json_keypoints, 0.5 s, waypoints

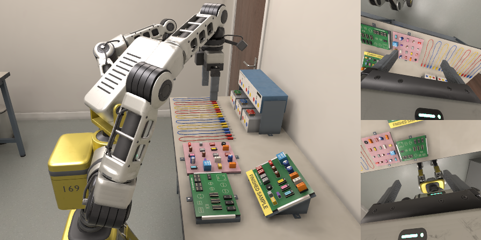R 337 52 476, 0 0 -100, 0 -100 0, 110. L 271 515 371, 7 -8 -99, 4 100 -8, 110. Base. Camera 149 -753 793, 11 88 -46, 99 -12 1
{"right": {"points": [337.4, 51.9, 596.1, 337.3, 117.1, 476.2, 337.4, -12.9, 476.0]}, "left": {"points": [262.2, 524.9, 489.9, 273.4, 580.2, 365.6, 268.5, 450.7, 375.6]}, "base": [0.0, 0.0, 0.000]}

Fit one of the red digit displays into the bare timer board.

{"right": {"points": [337.4, 52.0, 596.2, 337.4, 117.1, 476.3, 337.4, -12.9, 476.2]}, "left": {"points": [244.1, 585.4, 374.5, 271.7, 623.5, 246.4, 237.2, 500.1, 268.2]}}
